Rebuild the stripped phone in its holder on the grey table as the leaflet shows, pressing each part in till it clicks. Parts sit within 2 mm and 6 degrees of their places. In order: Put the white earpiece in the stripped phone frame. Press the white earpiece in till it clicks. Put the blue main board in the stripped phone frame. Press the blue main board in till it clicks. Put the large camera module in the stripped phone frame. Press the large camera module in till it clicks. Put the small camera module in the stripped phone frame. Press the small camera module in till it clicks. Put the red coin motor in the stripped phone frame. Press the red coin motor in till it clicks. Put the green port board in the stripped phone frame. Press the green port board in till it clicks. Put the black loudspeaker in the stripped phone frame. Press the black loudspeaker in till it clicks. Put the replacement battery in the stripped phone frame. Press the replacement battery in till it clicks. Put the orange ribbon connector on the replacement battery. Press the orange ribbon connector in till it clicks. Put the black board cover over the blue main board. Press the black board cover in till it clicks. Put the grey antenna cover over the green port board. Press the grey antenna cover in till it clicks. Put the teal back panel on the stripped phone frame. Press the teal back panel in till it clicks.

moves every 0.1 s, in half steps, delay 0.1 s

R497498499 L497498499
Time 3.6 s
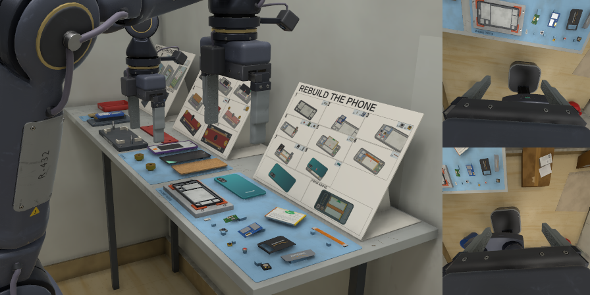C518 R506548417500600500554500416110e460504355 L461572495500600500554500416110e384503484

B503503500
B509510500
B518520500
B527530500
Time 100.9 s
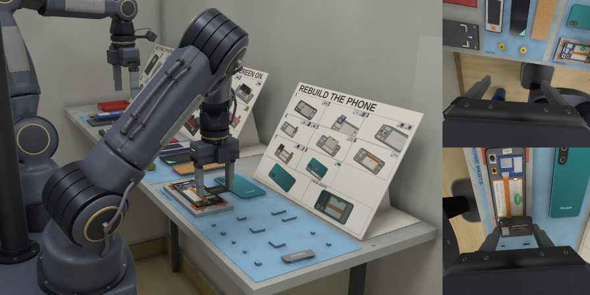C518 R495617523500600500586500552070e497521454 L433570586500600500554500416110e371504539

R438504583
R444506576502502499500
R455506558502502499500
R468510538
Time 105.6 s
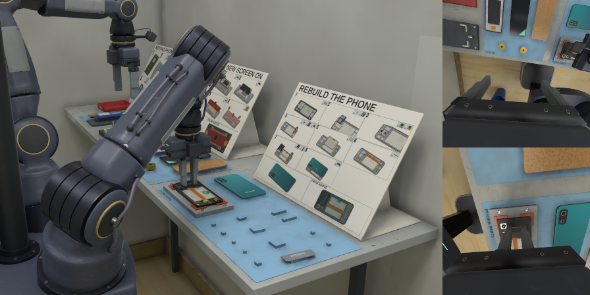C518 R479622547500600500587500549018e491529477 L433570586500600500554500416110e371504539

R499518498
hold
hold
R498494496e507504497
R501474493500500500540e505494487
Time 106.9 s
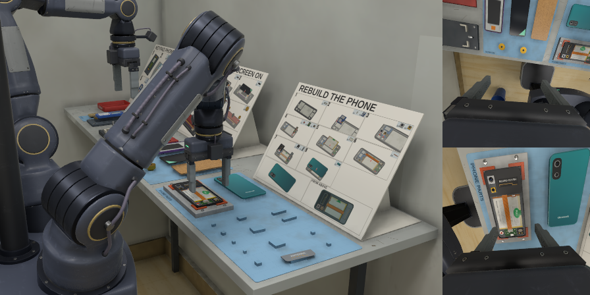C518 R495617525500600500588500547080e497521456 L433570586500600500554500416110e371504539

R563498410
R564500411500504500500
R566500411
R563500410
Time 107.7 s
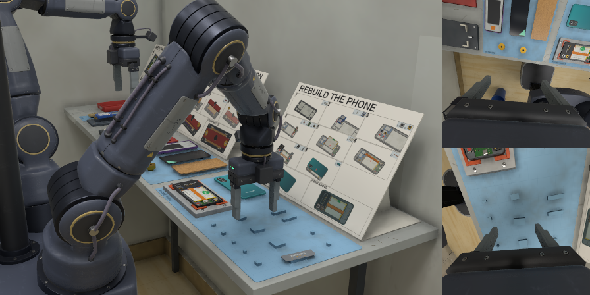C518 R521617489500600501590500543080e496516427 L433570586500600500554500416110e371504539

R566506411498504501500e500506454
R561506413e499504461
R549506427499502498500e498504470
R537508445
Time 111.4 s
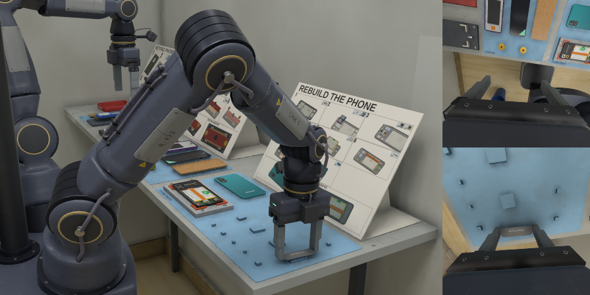C518 R539624464500600500592500540070e499520416 L433570586500600500554500416110e371504539

R460470543500496500500
R441476566500496500500
R431478582500496500500
R426484586500496500500
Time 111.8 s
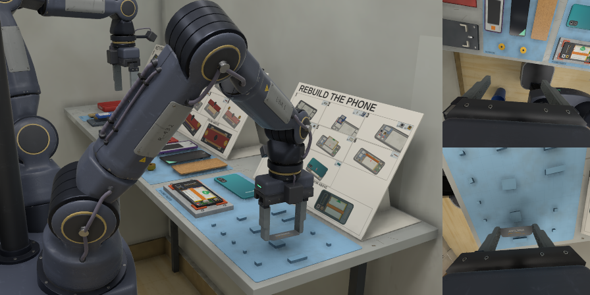C518 R531619474500600500591500542070e496517419 L433570586500600500554500416110e371504539

R423488590500496500500
R422492592501496502500
R424496591501496502500
R425498589500496500500
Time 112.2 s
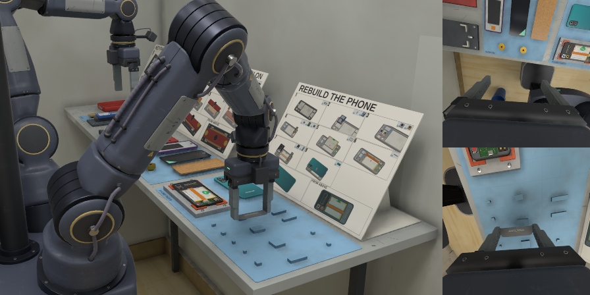C518 R515617493500600500589500545070e496516429 L433570586500600500554500416110e371504539

R423498590502496499500
R423500590502496499500
R425504589
R437508575500496500500
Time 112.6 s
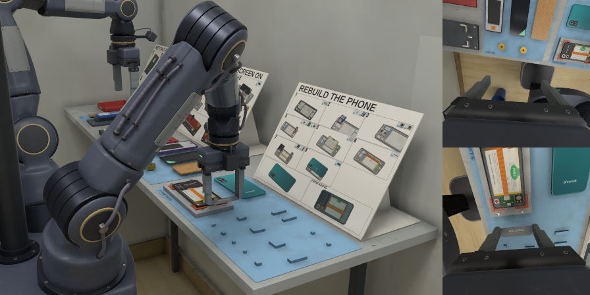C518 R500617512500600500588500547070e497517443 L433570586500600500554500416110e371504539

R452508555e503518553
R475512528
R491516508
R499512498
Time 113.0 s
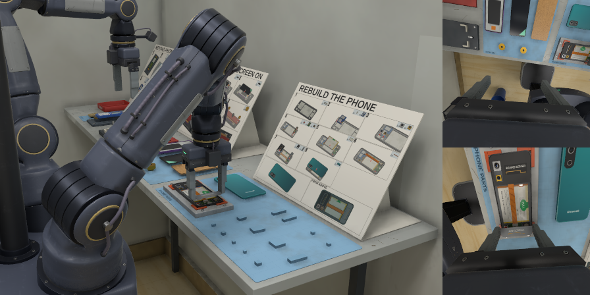C518 R492619522500600500587500549070e497521455 L433570586500600500554500416110e371504539

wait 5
R501500497
hold
hold
hold
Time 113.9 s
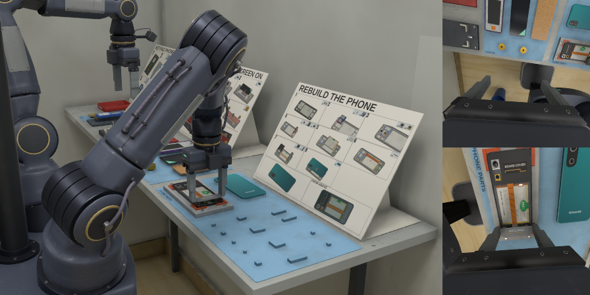C518 R492621522500600500587500549070e498521455 L433570586500600500554500416110e371504539

R499502498
R499508498501498502500
R499508498
R499506498500500500510
R499502498500500500505
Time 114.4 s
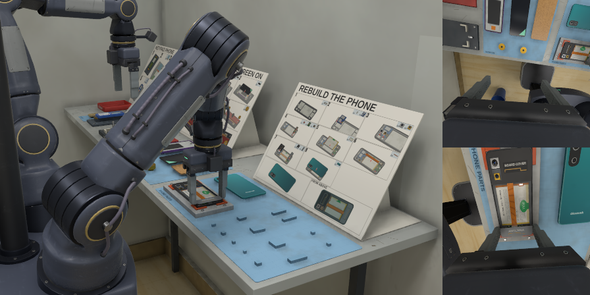C518 R492622522499600500587501549070e498522455 L433570586500600500554500416110e371504539

hold
R499500498502500499500
R499498498
hold
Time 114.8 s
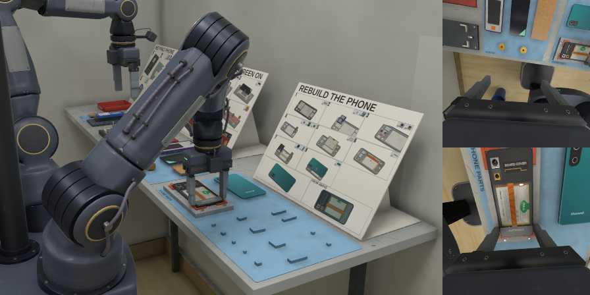C518 R492623522500600500587500549075e498522456 L433570586500600500554500416110e371504539

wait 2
R500496496
R501492493500500500460
R501494493500500500460
R500496496500500500460
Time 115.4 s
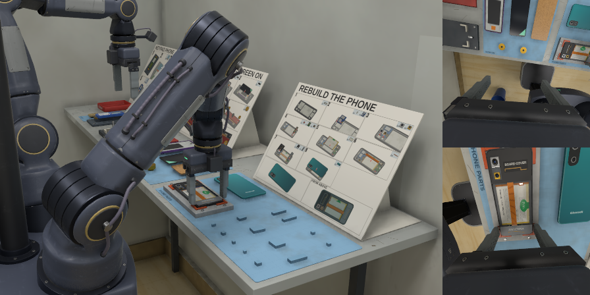C518 R493622521500600500587500549075e498522455 L433570586500600500554500416110e371504539

hold
R499498498500500500470
hold
hold
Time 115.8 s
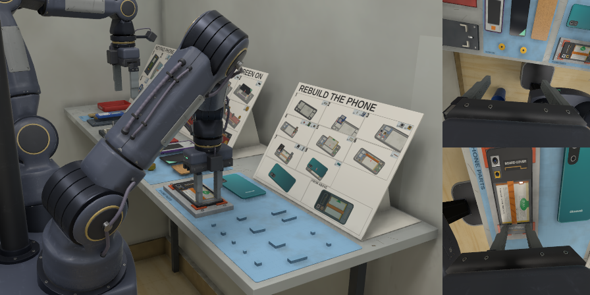C518 R493621521500600500587500549035e498521454 L433570586500600500554500416110e371504539

hold
R499500498
R499504498
R499510498
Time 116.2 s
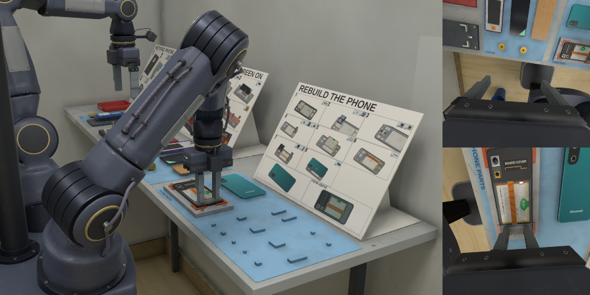C518 R493622521500600500587500549030e498521455 L433570586500600500554500416110e371504539

R499512498
R499516498
hold
R499516498
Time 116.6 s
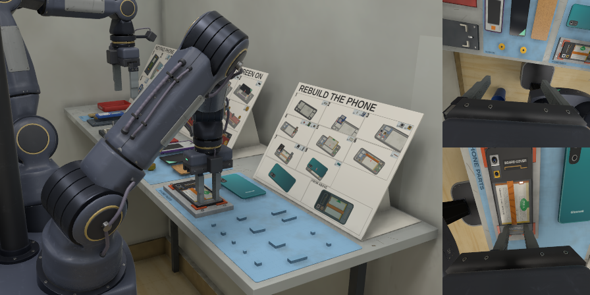C518 R493622521500600500587500549030e498522455 L433570586500600500554500416110e371504539

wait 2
R499494498
R500474500500500500540
R509462516500500500540
R519462533500500500540
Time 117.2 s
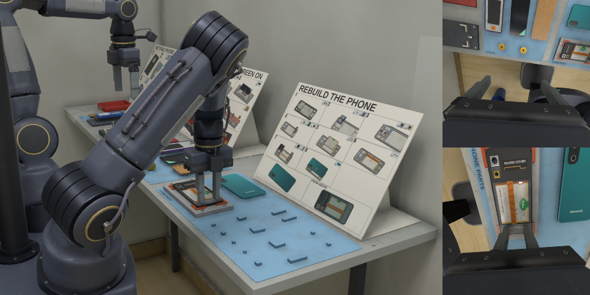C518 R493621521500600500587500549030e498521454 L433570587500600500554500416110e371504539

R533472557500500500540
R541482570500498500532
R547488578
R545492579
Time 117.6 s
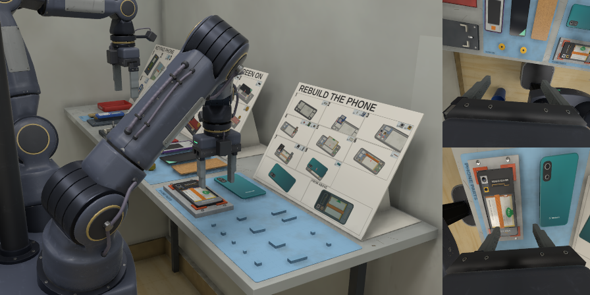C518 R499615532500600500587501550070e499525460 L433570586500600500554500416110e371504539

R545498579
R544504577
R538508562502498499500
R529510546
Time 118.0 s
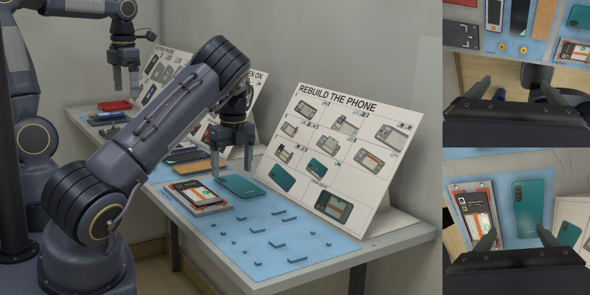C518 R508614548499600499587501550087e500534474 L433570587500600500554500416110e371504539

R515514524
R505518507
R499512498
hold
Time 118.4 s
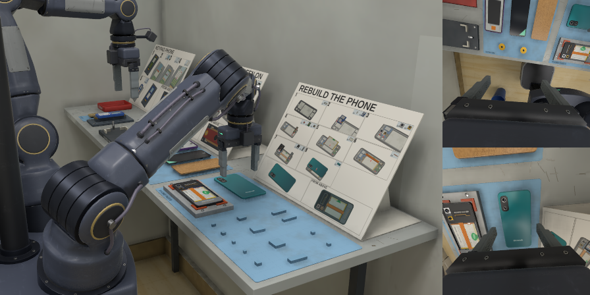C518 R512618555499600500586501551087e500540480 L433570587500600500554500416110e371504539

hold
hold
R499514498
R499530498
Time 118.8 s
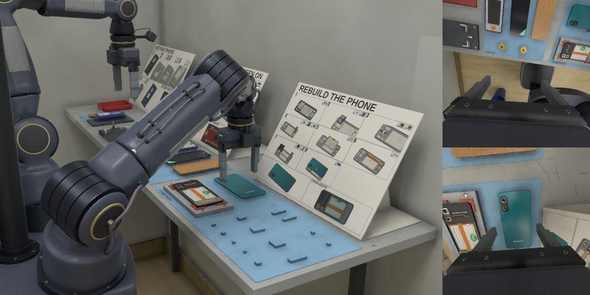C518 R512618555500600500586500551087e500540480 L433570586500600500554500416110e371504539

R500538496
R501530497
R499520498
R499510498
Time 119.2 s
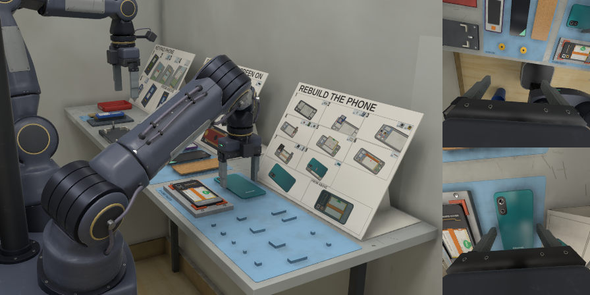C518 R512625555500600500586500551087e501543481 L433570587500600500554500416110e371504539

R498504496
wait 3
R499498498500500500484
hold
hold
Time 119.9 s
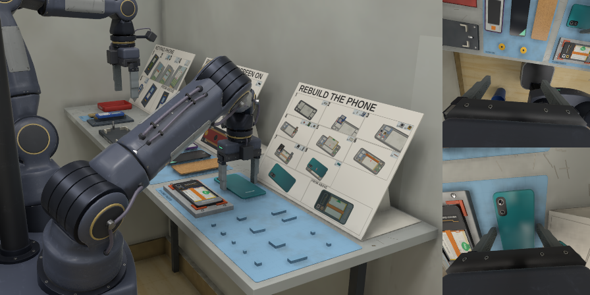C518 R512626555500600500586500551087e501543481 L433570587500600500554500416110e371504539

hold
hold
hold
R501498497502500499492
hold
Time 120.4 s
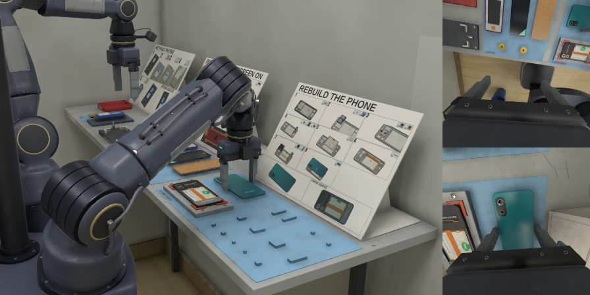C518 R512626555500600500586500551076e501544481 L433570587500600500554500416110e371504539

hold
hold
R499486498
R496472495
R480462485
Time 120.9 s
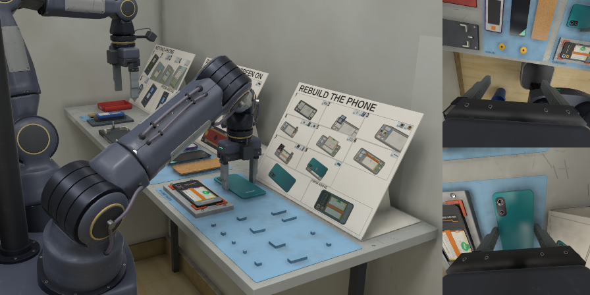C518 R512626555500600500586500551076e501543481 L433570587500600500554500416110e371504539

R461464469e496464471
R438468453500502500500e494452461
R422476440e489446455
R413488435498502501500
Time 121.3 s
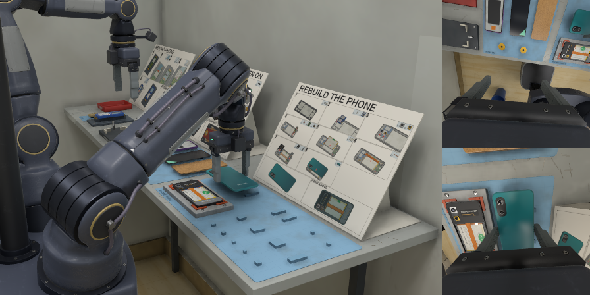C518 R505619550500600501586499550076e500535475 L433570587500600500554500416110e371504539

R416496436
R431504447
R448508459
R470514476
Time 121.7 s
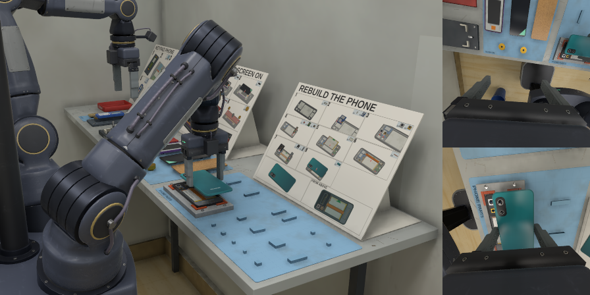C518 R489618538500600500587499549076e496525467 L433570586500600500554500416110e371504539

R487516490
R498512496
hold
hold
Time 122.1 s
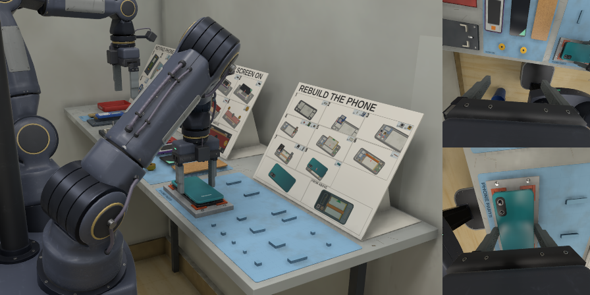C518 R485621535500600500587500549076e495525467 L433570587500600500554500416110e371504539

R499498498
R499500498
R498504501
R498508501502502499500
R500508500
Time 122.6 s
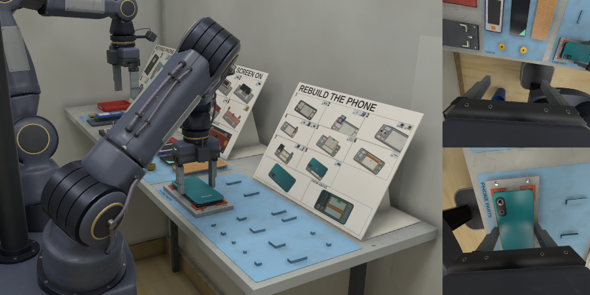C518 R485621535500600500587500549076e495525467 L433570586500600500554500416110e371504539

R498506496500500500510
R498504496500500500505
R499500498
hold
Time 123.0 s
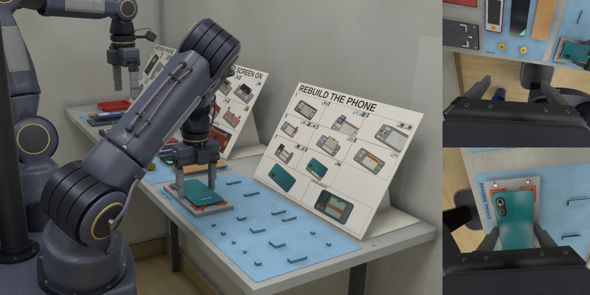C518 R485623535500600500587500549076e495525468 L433570586500600500554500416110e371504539

hold
hold
hold
hold
R500494496
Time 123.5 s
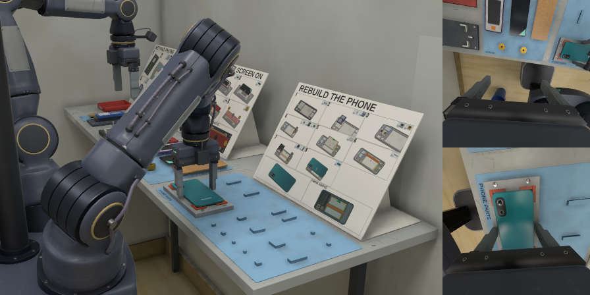C518 R485623535500600500587500549081e495525468 L433570586500600500554500416110e371504539

R500488496500500500460
R498490496500500500460
hold
hold
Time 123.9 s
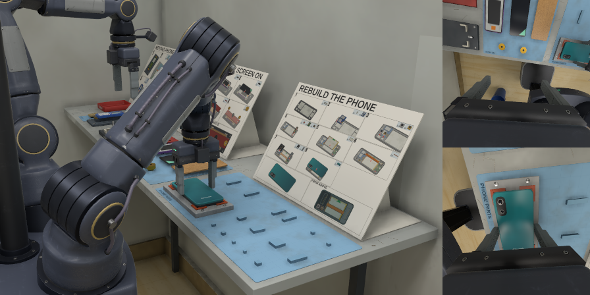C518 R485621535500600500587500549076e495525467 L433570586500600500554500416110e371504539

hold
R501504497
R501512497
R501516497
R499518498
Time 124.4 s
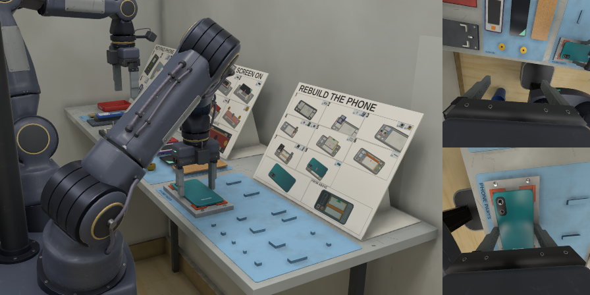C518 R485622535500600500587500549076e495525467 L433570586500600500554500416110e371504539

R499520498
hold
R500520496
hold
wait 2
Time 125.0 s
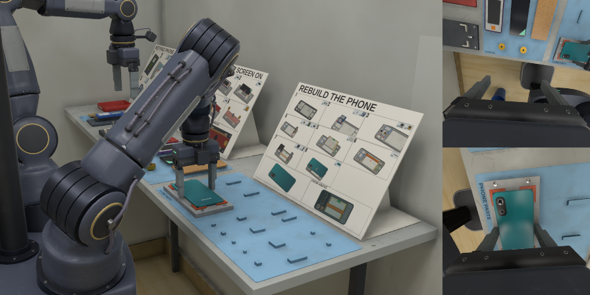C518 R485623535500600501587499549076e495525468 L433570586500600500554500416110e371504539

R500496496
R498470496498500501514
R495440493
R487418490
R476408484
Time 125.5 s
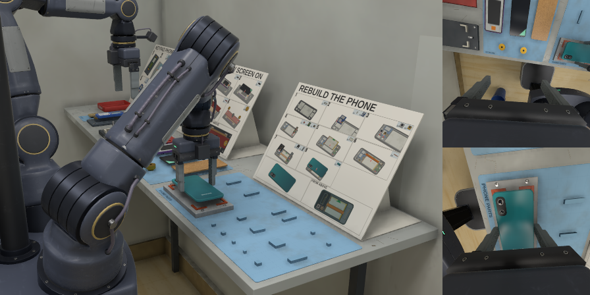C518 R485617535500600500587500549076e494523465 L433570587500600500554500416110e371504539

R470406480
R465418478
R463434479
R467456479
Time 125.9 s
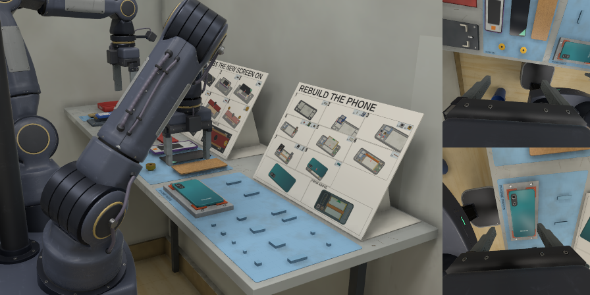C518 R479599532500600500587500549090e489516458 L433570586500600500554500416110e371504539

R476474484
R486488488
hold
hold
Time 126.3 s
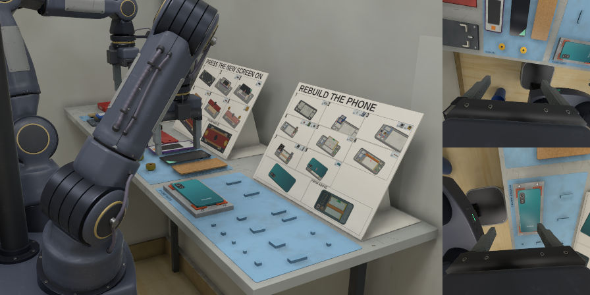C518 R474593529500600500587500549090e486513454 L433570586500600500554500416110e371504539

hold
hold
hold
hold
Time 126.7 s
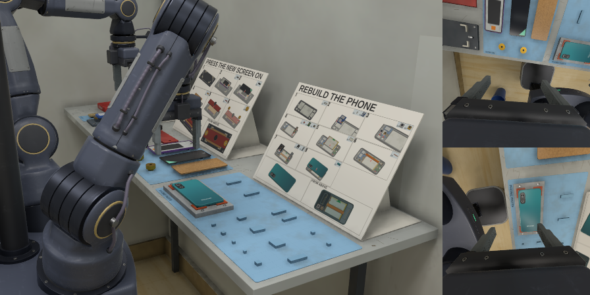C518 R474593529500600500587500549090e486513454 L433570586500600500554500416110e371504539

hold
hold
hold
hold
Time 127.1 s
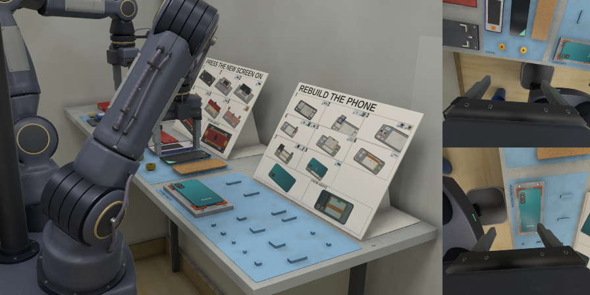C518 R474593529500600500587500549090e486513454 L433570586500600500554500416110e371504539

done
